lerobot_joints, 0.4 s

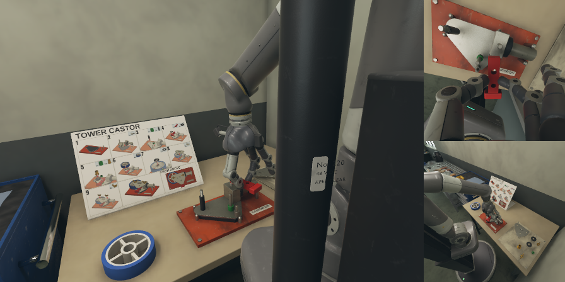R joints -12 -14 15 138 -18 65 61, 329 126 121, 4 -5 -100, 60 -80 6, 16, tips 0 -22 174, 30 99 175, 0 17 176, -30 99 175. Torso joints 678. Base. Camera -244 256 435, 95 -7 -31, -9 -99 -6
{"j1.pos": -11.6, "j2.pos": -14.3, "j3.pos": 14.9, "j4.pos": 137.6, "j5.pos": -17.8, "j6.pos": 65.3, "j7.pos": 61.3, "grip.pos": 10, "thumb_x.pos": 0.0, "thumb_y.pos": -22.1, "thumb_z.pos": 174.1, "index_x.pos": 30.3, "index_y.pos": 99.2, "index_z.pos": 175.1, "middle_x.pos": 0.0, "middle_y.pos": 16.7, "middle_z.pos": 175.5, "ring_x.pos": -30.3, "ring_y.pos": 99.1, "ring_z.pos": 175.1, "t1.pos": 678.2, "forward.pos": 0.0, "left.pos": 0.0, "turn_left.pos": 0.0}

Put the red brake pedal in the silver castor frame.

{"j1.pos": -11.9, "j2.pos": -13.3, "j3.pos": 21.3, "j4.pos": 137.9, "j5.pos": -15.1, "j6.pos": 64.4, "j7.pos": 80.1, "grip.pos": 1, "thumb_x.pos": 0.0, "thumb_y.pos": -2.9, "thumb_z.pos": 166.2, "index_x.pos": 30.3, "index_y.pos": 99.0, "index_z.pos": 175.2, "middle_x.pos": 0.0, "middle_y.pos": -10.2, "middle_z.pos": 162.2, "ring_x.pos": -30.3, "ring_y.pos": 99.0, "ring_z.pos": 175.2, "t1.pos": 678.2, "forward.pos": 0.1, "left.pos": 0.0, "turn_left.pos": 0.0}
